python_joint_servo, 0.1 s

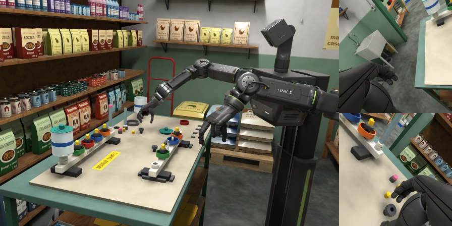R joints 101 49 -121 86 61 -51 74, 630 -322 96, 0 0 -100, 94 -35 -1, 44, tips 13 11 105, 20 67 106, 5 68 106, -9 34 56, -18 33 50. L joints 125 77 -114 104 76 -69 41, 529 409 265, 0 0 -100, -98 -21 0, 69, tips 13 2 105, 20 -80 105, 5 -80 105, -8 -33 55, -18 -33 50. Torso joints 752. Base. Camera 874 1226 598, -23 -93 -28, -97 22 5
right.servo_j([1.765, 0.853, -2.118, 1.499, 1.067, -0.887, 1.292])
right.gripper.move(0.044)
right.move_thumb(0.013, 0.011, 0.105)
right.move_index(0.020, 0.067, 0.106)
right.move_middle(0.005, 0.068, 0.106)
right.move_ring(-0.009, 0.034, 0.056)
right.move_little(-0.018, 0.033, 0.050)
left.servo_j([2.173, 1.337, -1.984, 1.811, 1.331, -1.197, 0.717])
left.gripper.move(0.069)
left.move_thumb(0.013, 0.002, 0.105)
left.move_index(0.020, -0.080, 0.105)
left.move_middle(0.005, -0.080, 0.105)
left.move_ring(-0.008, -0.033, 0.055)
left.move_little(-0.018, -0.033, 0.050)
torso.move(0.752)
base.move(0.000, 0.000, 0.000)

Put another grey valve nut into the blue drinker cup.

right.servo_j([1.714, 0.806, -2.104, 1.349, 1.083, -0.909, 1.354])
right.gripper.move(0.045)
right.move_ring(-0.009, 0.034, 0.055)
right.move_little(-0.018, 0.033, 0.049)
left.move_thumb(0.013, 0.001, 0.105)
left.move_ring(-0.008, -0.034, 0.055)
